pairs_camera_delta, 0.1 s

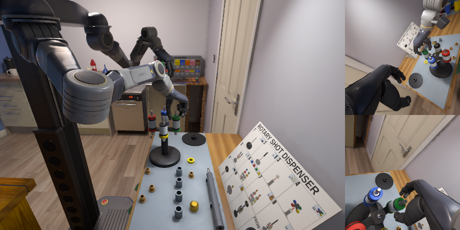R 16 1 772, 0 91 42, 83 -23 51, 46, tips 15 16 125, 23 77 126, 6 77 126, -10 42 63, -21 39 59. L -41 -215 933, 0 91 41, -80 -24 54, 44, tips 15 -17 124, 24 -76 125, 6 -76 125, -10 -40 66, -22 -39 59. Base. Camera 565, 0 -91 -42

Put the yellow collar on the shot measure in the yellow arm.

R: position x=+0 y=-7 z=-3 thumb thumb_x=+0 thumb_y=+0 thumb_z=+0 index index_x=+0 index_y=+0 index_z=+0 middle middle_x=+0 middle_y=-1 middle_z=+0 ring ring_x=+0 ring_y=+0 ring_z=+1 little little_x=+0 little_y=+0 little_z=+1 | L: position x=+0 y=+0 z=+0 thumb thumb_x=+0 thumb_y=+0 thumb_z=+0 index index_x=+0 index_y=+0 index_z=+0 middle middle_x=+0 middle_y=+0 middle_z=+0 ring ring_x=+0 ring_y=+0 ring_z=+0 little little_x=+1 little_y=+0 little_z=-1 | base forward=+0 left=+0 turn_left=+0.0
